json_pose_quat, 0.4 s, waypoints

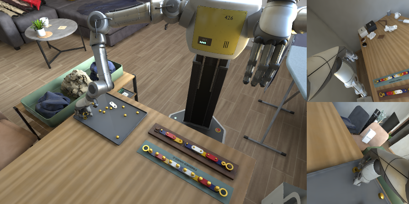R 524 -604 9, 0 0 -100, 43 -90 0, 0, tips 18 41 122, 19 66 123, 7 48 68, -11 46 60. L 580 127 582, 0 0 -100, -100 0 0, 104, tips 9 10 133, 25 -112 135, 6 -113 135, -11 -113 131. Base. Camera 1056 45 863, -66 -27 -71, -37 93 -1
{"right": {"position": [0.524, -0.604, 0.009], "rotation": [0.001, 0.975, 0.222, 0.001], "gripper": 0.000, "thumb": [0.018, 0.041, 0.122], "index": [0.019, 0.066, 0.123], "middle": [0.007, 0.048, 0.068], "ring": [-0.011, 0.046, 0.060]}, "left": {"position": [0.580, 0.127, 0.582], "rotation": [0.000, 0.707, -0.707, -0.001], "gripper": 0.104, "thumb": [0.009, 0.010, 0.133], "index": [0.025, -0.112, 0.135], "middle": [0.006, -0.113, 0.135], "ring": [-0.011, -0.113, 0.131]}, "base": [0.000, 0.000, 0.000]}

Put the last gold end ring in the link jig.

{"right": {"position": [0.522, -0.599, 0.034], "rotation": [0.000, 0.966, 0.257, 0.000], "thumb": [0.019, 0.054, 0.116], "index": [0.021, 0.052, 0.117], "middle": [0.007, 0.049, 0.068], "ring": [-0.011, 0.046, 0.061]}, "left": {"position": [0.580, 0.128, 0.582], "rotation": [0.000, 0.707, -0.707, 0.000]}}
